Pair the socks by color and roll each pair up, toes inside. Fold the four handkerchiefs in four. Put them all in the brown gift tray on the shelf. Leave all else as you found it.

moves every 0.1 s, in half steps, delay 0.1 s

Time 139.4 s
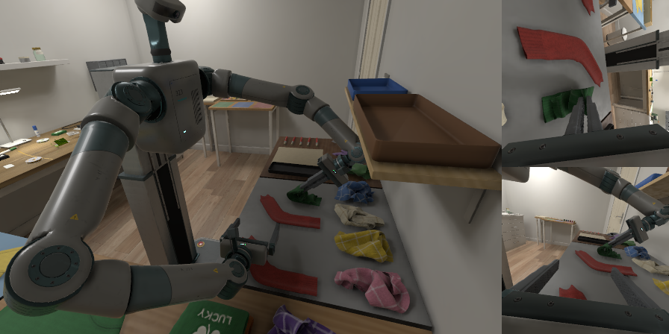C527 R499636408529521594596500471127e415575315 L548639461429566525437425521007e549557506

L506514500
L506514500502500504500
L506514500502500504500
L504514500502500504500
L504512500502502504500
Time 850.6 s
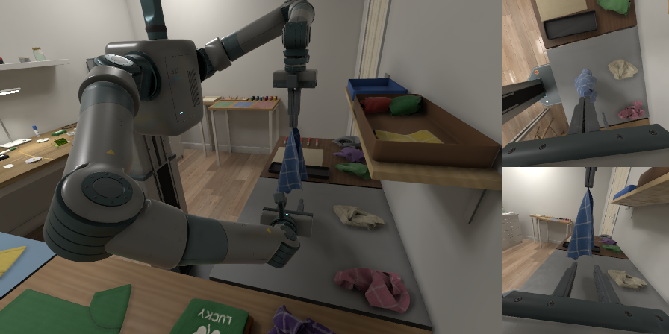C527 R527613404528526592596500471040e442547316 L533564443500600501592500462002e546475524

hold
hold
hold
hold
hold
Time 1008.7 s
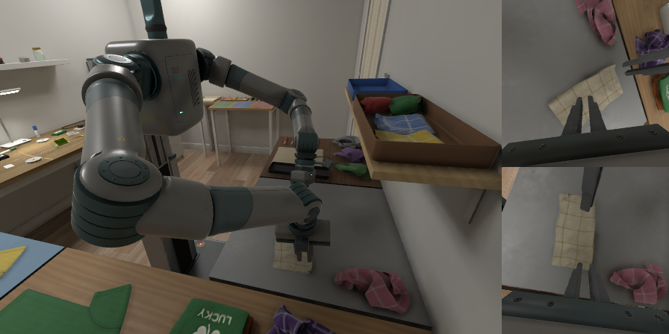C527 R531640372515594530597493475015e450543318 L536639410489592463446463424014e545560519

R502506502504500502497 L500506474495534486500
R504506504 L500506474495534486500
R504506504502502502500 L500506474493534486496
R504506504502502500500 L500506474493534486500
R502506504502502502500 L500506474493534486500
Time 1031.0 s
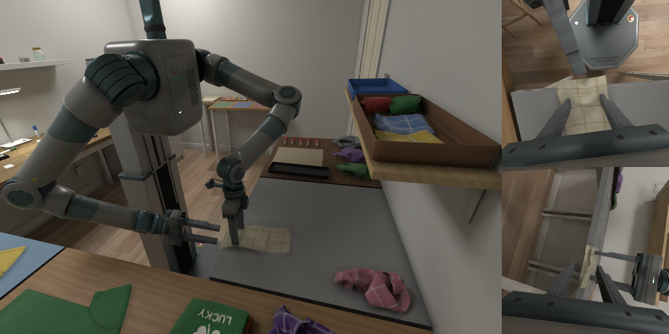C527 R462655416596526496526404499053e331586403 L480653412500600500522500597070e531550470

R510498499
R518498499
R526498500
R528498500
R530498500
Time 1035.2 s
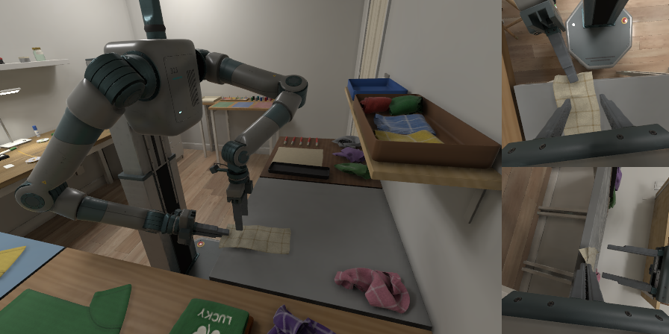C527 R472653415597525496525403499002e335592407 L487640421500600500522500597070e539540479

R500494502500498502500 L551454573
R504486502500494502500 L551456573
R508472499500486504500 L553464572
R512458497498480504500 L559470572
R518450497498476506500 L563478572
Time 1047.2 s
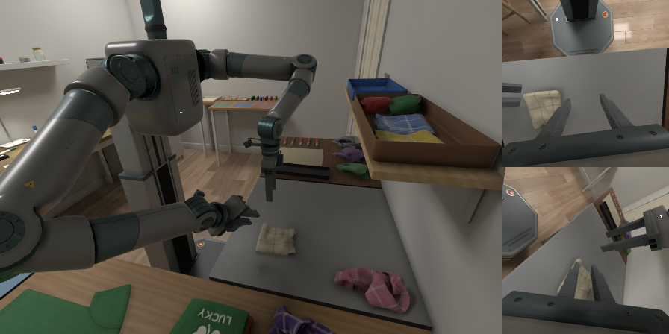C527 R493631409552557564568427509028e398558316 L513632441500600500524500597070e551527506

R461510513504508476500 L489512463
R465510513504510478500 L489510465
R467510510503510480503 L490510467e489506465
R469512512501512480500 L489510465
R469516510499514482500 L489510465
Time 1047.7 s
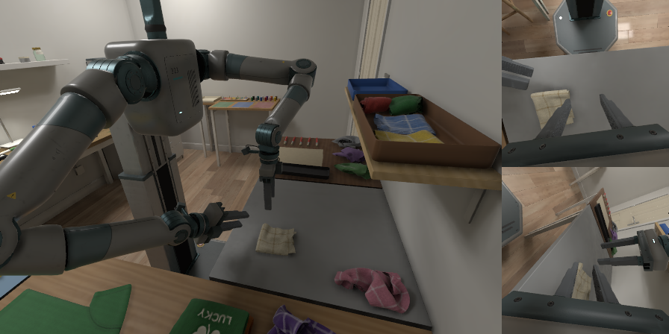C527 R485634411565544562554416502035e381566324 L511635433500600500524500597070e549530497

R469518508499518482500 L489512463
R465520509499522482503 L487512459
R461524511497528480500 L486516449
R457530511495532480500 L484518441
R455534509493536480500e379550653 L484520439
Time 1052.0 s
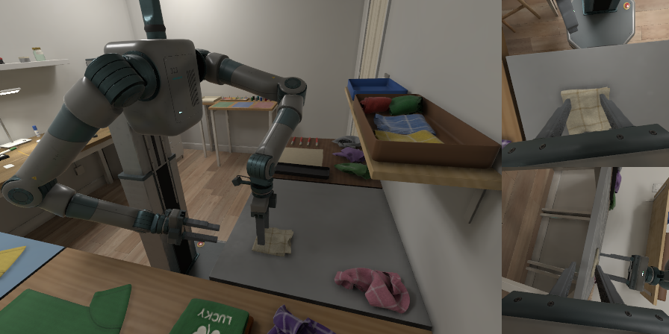C527 R462653416597526496526403499047e330586405 L505649406500600500525500597070e537543475

L540504493
L526512496500500500500
L514518499
L506518502
L504516502
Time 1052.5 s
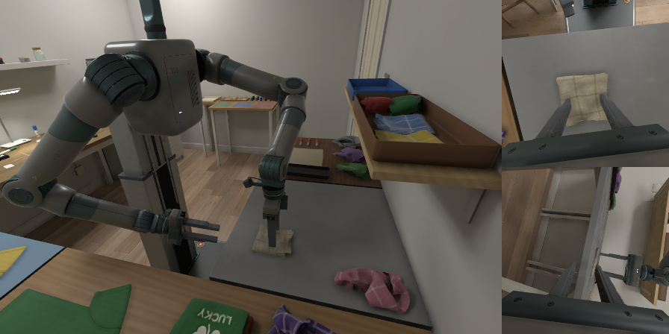C527 R462653416597526496526403499047e330586405 L512651405500600500525500597070e537545476

hold
L500504502
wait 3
L500502502
hold
hold
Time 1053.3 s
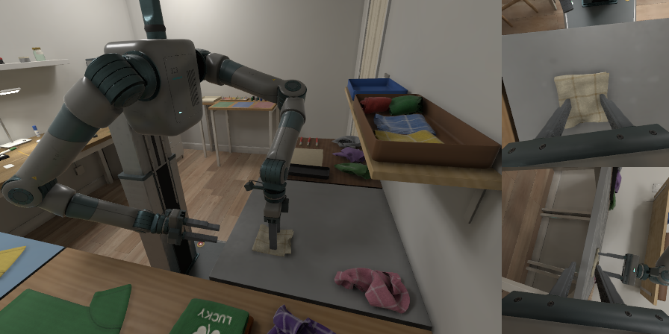C527 R462653416597526496526403499047e330586405 L513653405500600500525500597070e536546476

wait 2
L498502502498498500500
L498502502498494500500
L496502502500488500500
L494502502500480500500
L490502503498470500500
L488502505498464500500
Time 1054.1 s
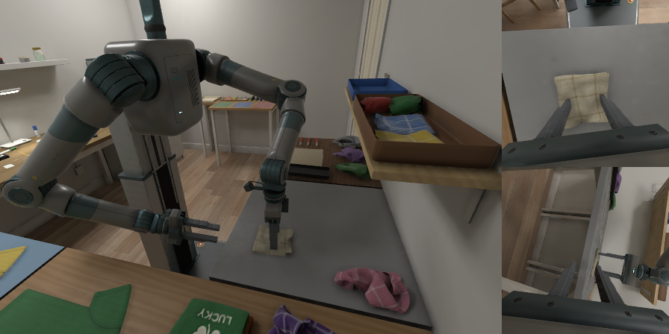C527 R462653416597526496526403499047e330586405 L512653405501600500516499599070e536546476

L488504505498460500500
L488502505498458500500
L488502505498458500500
L488504505498458502500
L488504505498458502500
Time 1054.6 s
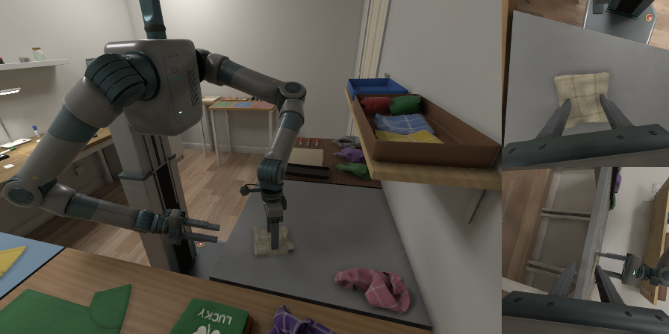C527 R462653416597526496526403499047e330586405 L510653405501600500486500599070e536548477

L488504505498456500500
L486502505498456500500
L486504505498456500500
L488504505498458500500
L488504505500458500500
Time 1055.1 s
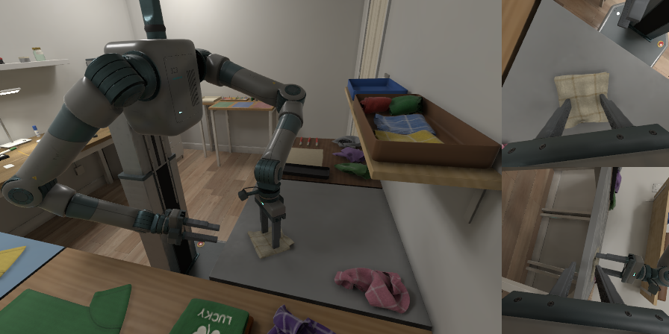C527 R462653416597526496526403499047e330586405 L508653406500600500455500589070e536550478

L488504505498458500500
L488502503498458500500
L488502505498458500500
L488504505498456500500
L488504505498456500500
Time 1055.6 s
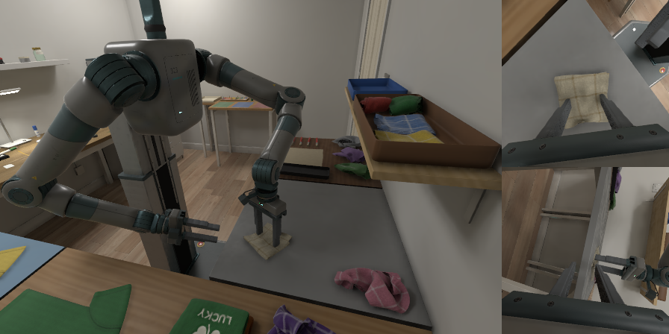C527 R462653416597526496526403499047e330586405 L506653406500600500430500571070e535553479

L488502505500456500500
L488502505500458500500
L488504505500458498500
L486504505498458498500
L486502505498458500500
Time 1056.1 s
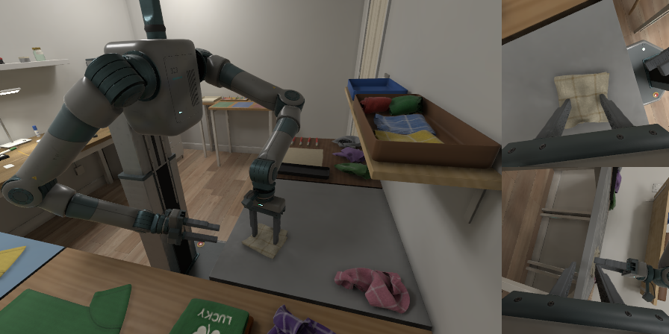C527 R462653416597526496526403499047e330586405 L504653407500600500411500545070e535556480

L488504505498458500500
L488502505500458500500
L490502505500464498500
hold
hold
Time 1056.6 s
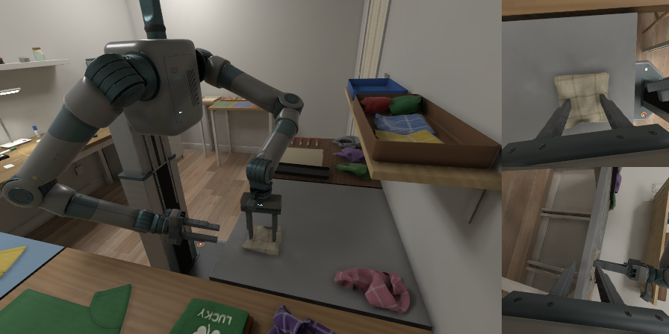C527 R462653416597526496526403499047e330586405 L502653407500600500401500517070e534559481

hold
hold
L496504504500492500500
L492504505500478500500
L490502507500464498500
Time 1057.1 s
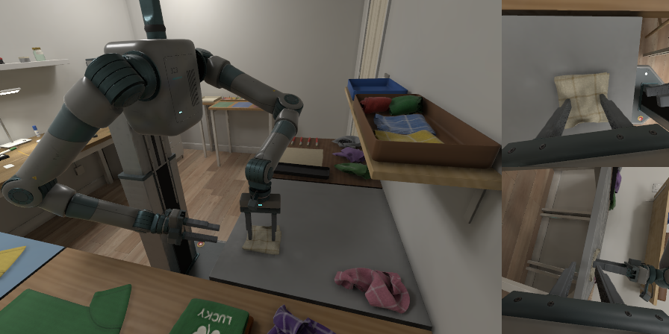C527 R462653416597526496526403499047e330586405 L501653407500600500401500513070e534559481

L488502507500458498500
L488502507500458498500
L488504505500458500500
L488504505500458498500
L488504505500456498500
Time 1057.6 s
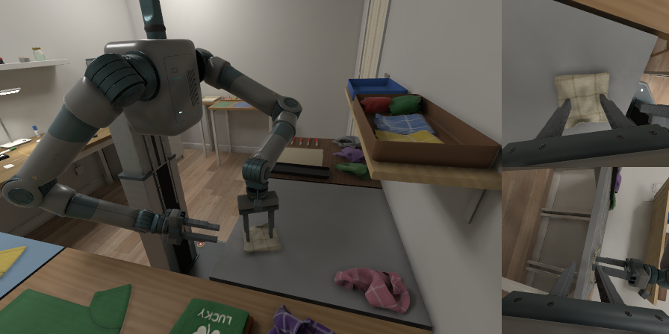C527 R462653416597526496526403499047e330586405 L499653408500600500402500480070e533563483

L486502505500456498500
L484504507500458500500
L484504507500458500500
L484504507500458498500
L484502505500458498500
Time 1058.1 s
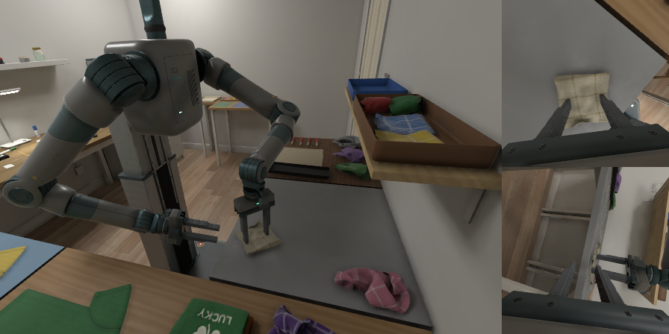C527 R462653416597526496526403499047e330586405 L496653409500600500414500450070e531567484

L484502505500458498500
L484504505500458500500
L484504507500456500500
L484504507500456500500
L484504507500458498500
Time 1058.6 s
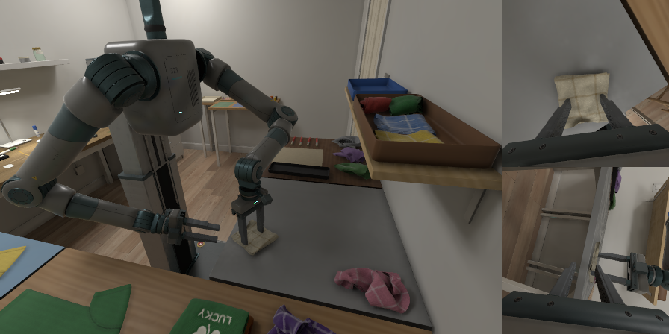C527 R462653416597526496526403499047e330586405 L493653410500600499432499427070e529571485

L482504507500458498500
L480504507500460500500
L476504508502462500500
L471502510502466500500
L465504511502470500500
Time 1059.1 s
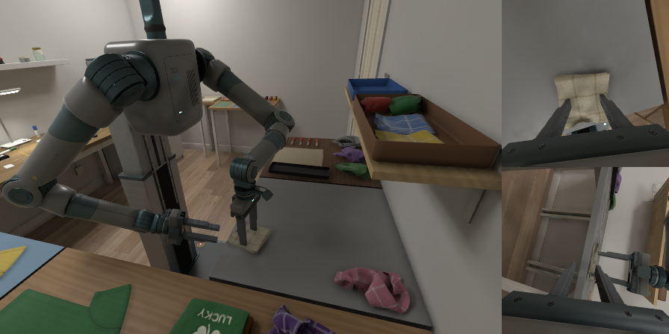C527 R462653416597526496526403499047e330586405 L489653410500600499457500410070e527575487

L459504513500474500500
L459504513500478500500
L461504515500480500500
L467504512502484500500
L475504510502490500500
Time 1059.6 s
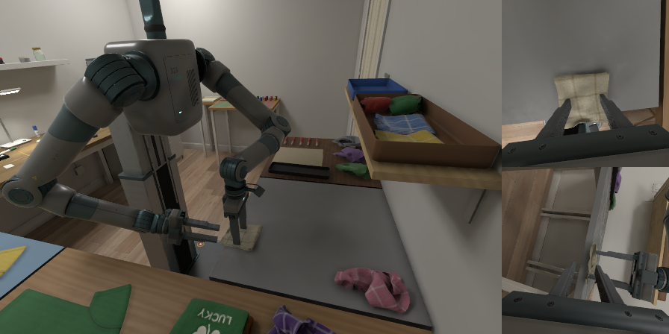C527 R462653416597526496526403499047e330586405 L481653413500600499475499403070e522581487

L484504507502494500500
L490504505
hold
hold
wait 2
R500498504500500500503e502500496
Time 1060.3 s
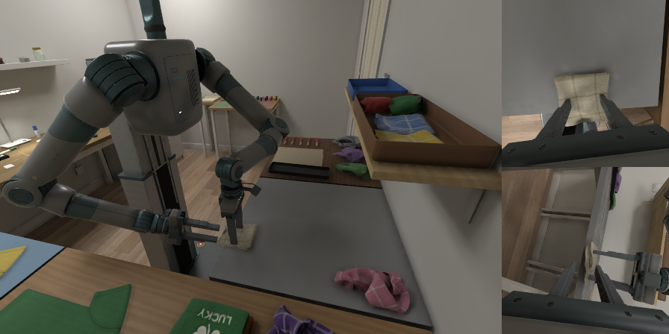C527 R462653416597526496526403499047e330586405 L479653413500600499478500403070e521582486

R502498504500500500508e502502494
R504500506e504504498
R506500506e504506504
R512500505498500500500e507508510
R518498503e509512511
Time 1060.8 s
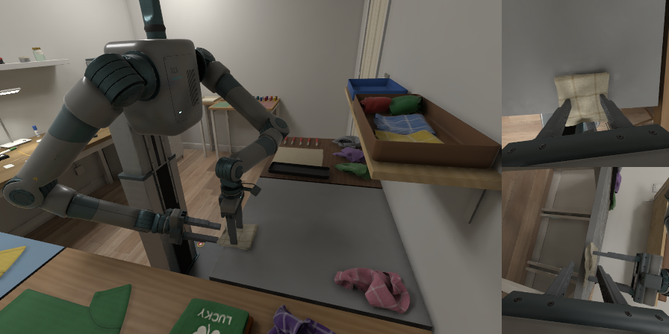C527 R463654417597526496526403499055e331587405 L479653413500600499478500403070e521582486

R524498500e513516511
R528498500e513516511
R528498500e515518513
R528498500500500500494e515516515
R524498500e513514513
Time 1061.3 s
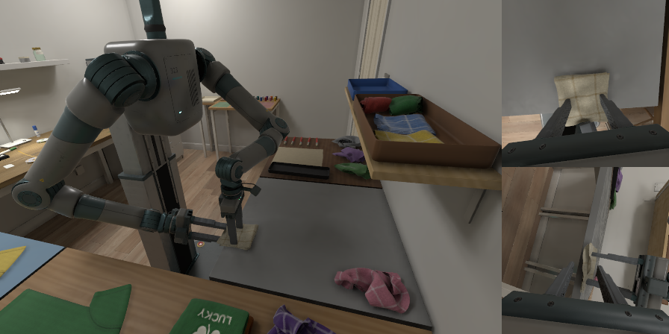C527 R469654417597526496526403499049e334590408 L479653413500600499478500403070e521582486

R518498501e511510509
Re504506506
hold
hold
R498498502500500500487
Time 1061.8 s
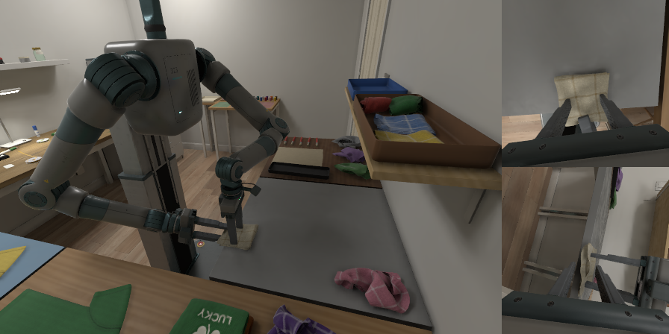C527 R472654416596526496526403499049e335592409 L479653413500600499478500403070e521582486

hold
R500498502
hold
R500498502500500500488
hold
R500498502500500500489
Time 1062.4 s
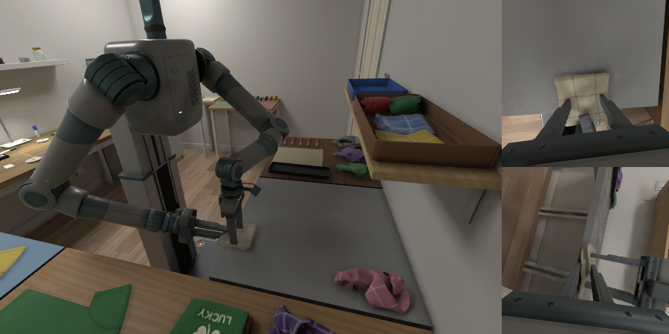C527 R472653417596526496526403499024e335592409 L479653413500600499478500403070e521582486

hold
R500498502500500500495
R498496502
R498496502500500500503
hold
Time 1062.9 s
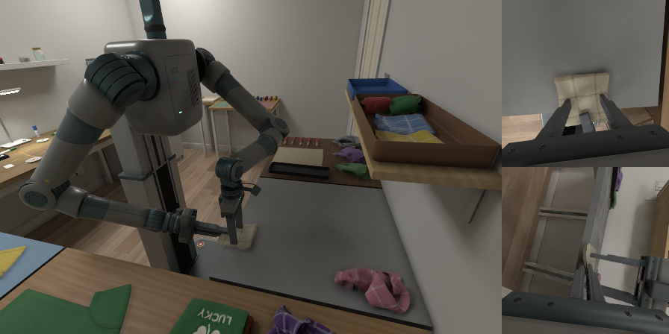C527 R472653417596526496526403499006e335592410 L479653413500600499478500403070e521582486

hold
hold
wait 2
R498498502500500500495
hold
R498500502
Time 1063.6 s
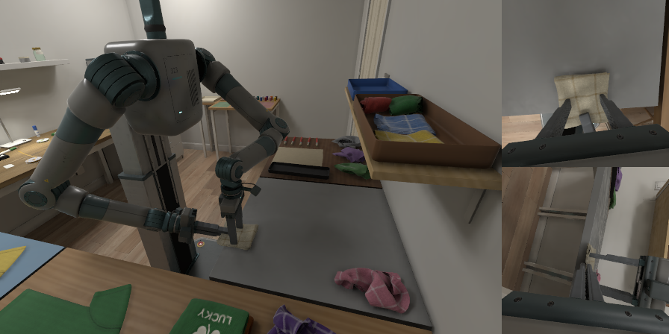C527 R472653417596526496526403499003e335592410 L479653413500600499478500403070e521582486

hold
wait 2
R498500502498500500500 L496492504
L499478508
L507456516500506500500
L520438529500514500500
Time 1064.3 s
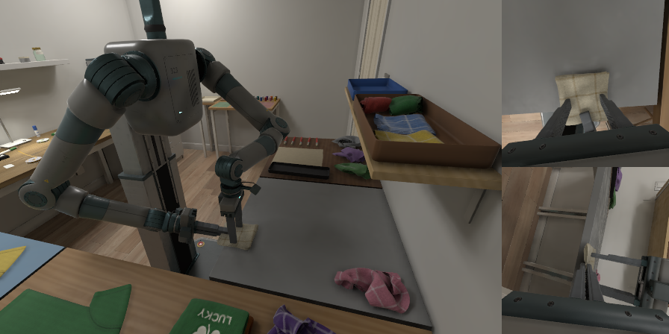C527 R472653417597526496526403499003e335592410 L479650414500600500477500403070e523581487

L535432546500526500500
L547436563502534500500
L555442572502540500500
L555446574502542502500
R502494502500498500500 L553454566502542502500
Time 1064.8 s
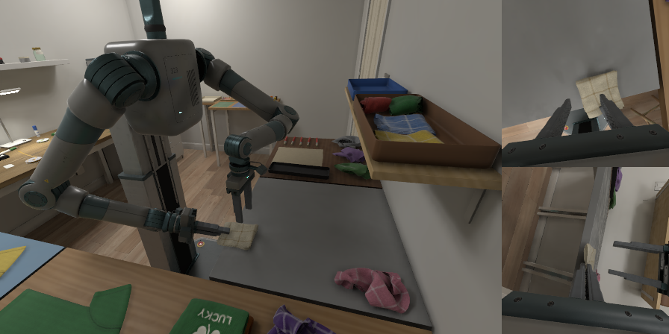C527 R472653417597526496526403500003e335592410 L489636426500600500453500412070e535570498

R504486502500492500500 L550462559502542502500
R512470501500484500500 L545476545500544500500
R518454501500476500500 L542484533500544500500
R526436502500470498500 L538490525500544500500
R530430502500464498500 L540492523502542500497
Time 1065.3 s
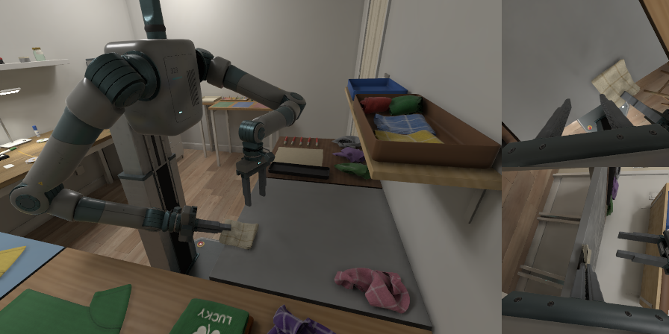C527 R475646417596526508526403503003e335591399 L500631436500600500427500432070e543560509

R532426502500462500500 L538494523500542500500
R534428500498460502500 L538494523500542500500e520462529
R536430497498460504500 L538492523500544500500
R538434497496460504500 L538492523500544500500
R538436495496462506500 L538492523500544500500
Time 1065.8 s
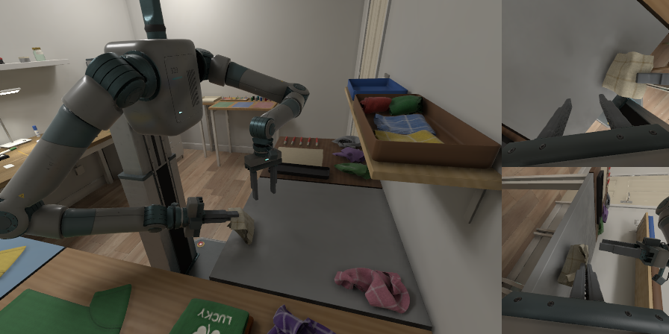C527 R483631416589528536526404511003e345587368 L508629441500600500408500460067e547552515

R540436495494462506500 L538494523500542500497
R540436495495462508500e608458354 L540492525500542500500
R540436495495462508500e618446357 L538494525500544500500
R541432491495466508500e615442375 L538492525500544500500
R545428489495472508500e609446398 L538492523500544500497
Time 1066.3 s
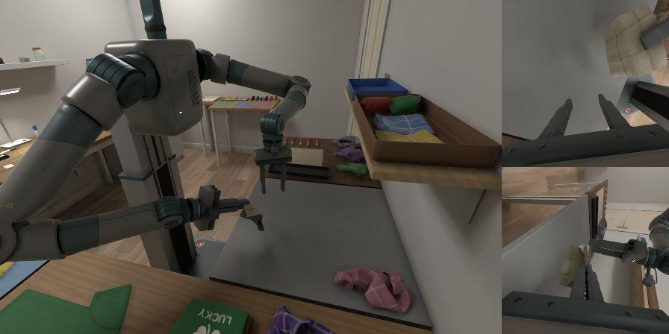C527 R492617414573535558527406522003e368579338 L517628446500600500400500493064e550546522

R549420486494480506500e597460427 L538492523500542500500
R553416486494486506500 L536492524500544500500
R557412484494490506500 L536492524500544500500
R555414486494492506500 L533494520500540500500
R537440489 L523494512500528500500
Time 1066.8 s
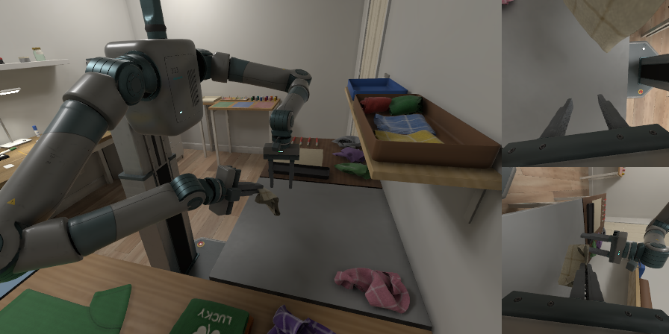C527 R503601411565541564529409529003e384573327 L525627450500600501403500523061e552541527

R518470497
hold
R498496502
hold
R500498502498500500500
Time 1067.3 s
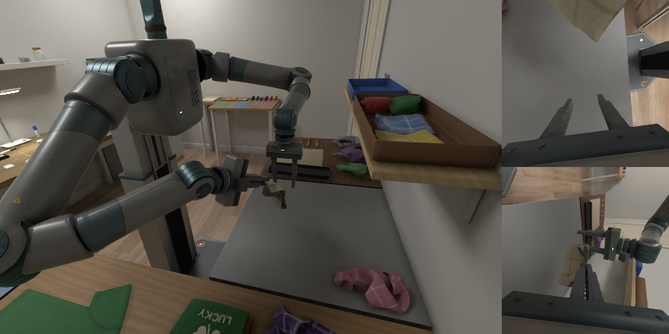C527 R507595410563543565530410530003e391572324 L527627451500600501405500532061e552539529

L500500502
hold
hold
hold
hold
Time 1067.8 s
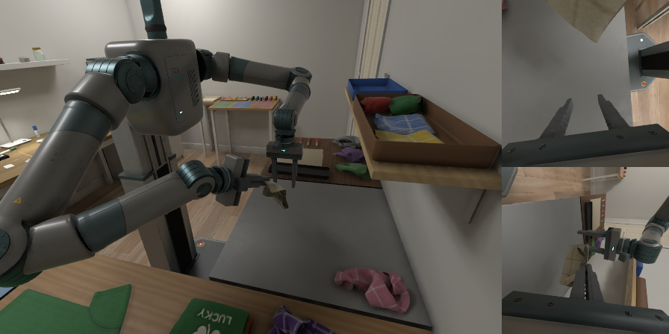C527 R507595410563543564530410531003e391572324 L527627451500600501405500531061e552539529

hold
hold
R518466495498500502500 L510496501498516500497
R537434487496500502500 L518494499498530500495
R553410480494500504500 L524492492498540500500
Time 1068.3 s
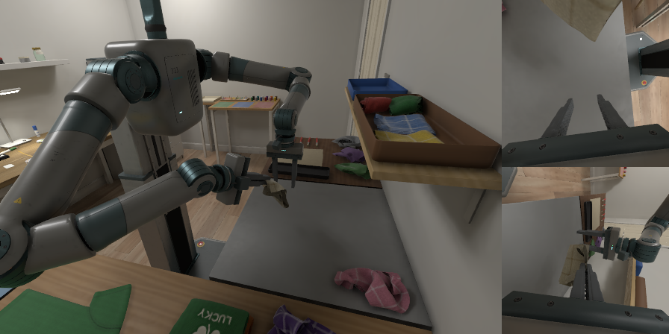C527 R510591409563544564531410532003e395571323 L528626451500600500408500539056e552538530

R555406478494502506500 L523494488498542500500
R554404476494506506500 L521494486500544500500
R552404476494508504500 L519496487500544500496
R550404476494508504500 L519494487500544500500
R548404476494510504500 L521494486498544498500
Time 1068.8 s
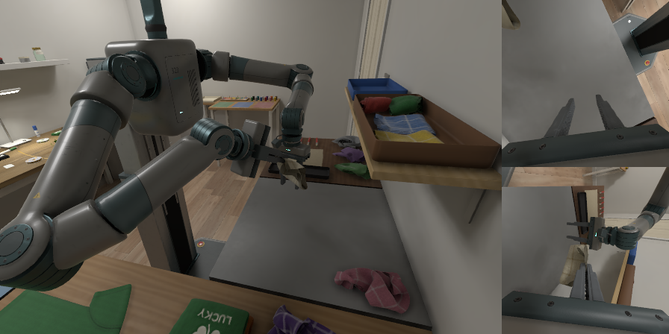C527 R522570403563550560536413534003e414567319 L533626447499600500426499567052e553535527

R546402475492512507500 L521494486498544498500e503480484
R544402473492514507500 L519496489500544500496e503480484
R544400473492514507500 L519496487500542500500e501488482
R542400471495514508500 L521496486500542500500e501490488
R542400471495516508500 L519496487500542500500
